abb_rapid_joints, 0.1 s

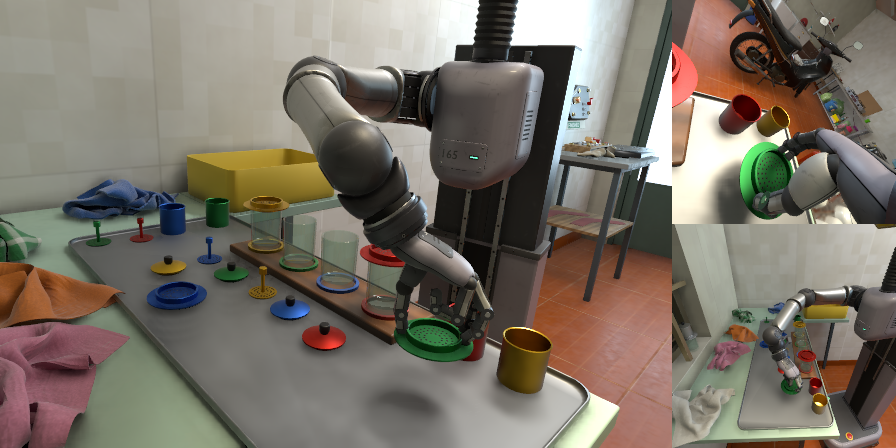R joints 94 5 72 59 -40 -66 -79, 494 133 82, 0 0 -100, -48 88 0, 53, tips 13 6 105, 20 71 106, 6 72 105, -8 34 51. Torso joints 752. Base. Camera 910 288 327, -78 -55 -30, -59 81 6
MoveAbsJ [94.3,4.8,72.1,58.8,-40.0,-65.7,-78.8], vmax, fine, tool0;
g_MoveTo 53.1;
Set_thumb [12.8,5.7,104.8];
Set_index [20.2,71.2,105.6];
Set_middle [5.5,71.7,105.1];
Set_ring [-8.2,34.0,51.1];
Set_torso [751.7];
Set_base [0.0,0.0,0.0];

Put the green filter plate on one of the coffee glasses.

MoveAbsJ [102.1,15.7,72.5,73.8,-38.9,-65.5,-73.8], vmax, fine, tool0;
g_MoveTo 38.2;
Set_thumb [13.5,20.9,103.7];
Set_index [19.2,63.8,105.4];
Set_middle [5.4,63.2,104.0];
Set_ring [-8.2,33.9,49.6];
Set_base [-0.1,0.1,0.0];
